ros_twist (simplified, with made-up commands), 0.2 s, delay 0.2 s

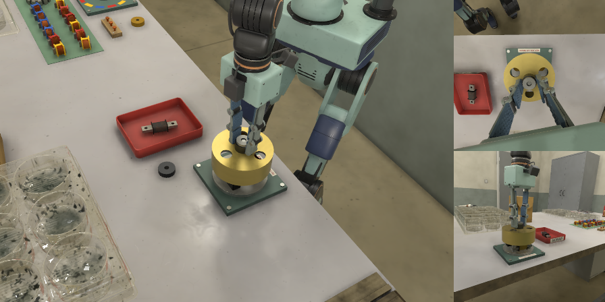R 511 111 124, 0 0 -100, 15 99 0, 32. Base. Camera 1084 451 755, -59 -39 -71, -59 80 5

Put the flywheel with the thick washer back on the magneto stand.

twist: {linear: {x: 0.000, y: -0.002, z: -0.031}, angular: {x: 0.00, y: 0.00, z: 0.00}}
gripper: {position: 0.021}
cmd_vel: {linear: {x: 0.000, y: 0.000}, angular: {z: 0.00}}
